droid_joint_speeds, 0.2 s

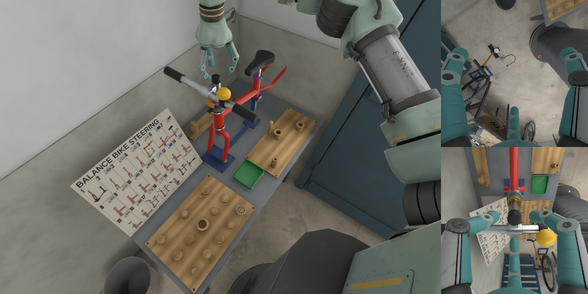R joints 117 42 -120 60 -102 109 13, 589 -403 478, 0 0 -100, -82 57 0, 53, tips 0 -35 147, 30 17 147, -30 17 146. L joints 135 59 -106 102 -114 137 -97, 408 349 594, 0 0 -100, 0 -100 0, 142, tips 0 82 147, 71 -41 147, -71 -41 147. Torso joints 485. Base. Camera 246 47 897, 34 -45 -82, -82 -57 -3

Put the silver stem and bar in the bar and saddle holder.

[-0.01, -0.01, 0.01, 0.03, 0.00, -0.01, 0.05, 0.62, 0.000, 0.000, 0.000, 0.000, 0.000, 0.000, 0.000, 0.000, 0.000, 0.00, 0.00, 0.00, 0.00, 0.00, 0.00, 0.00, 0.00, 0.000, 0.000, 0.000, 0.000, 0.000, 0.000, 0.000, 0.000, 0.000, 0.000, 0.000, 0.000, 0.00]
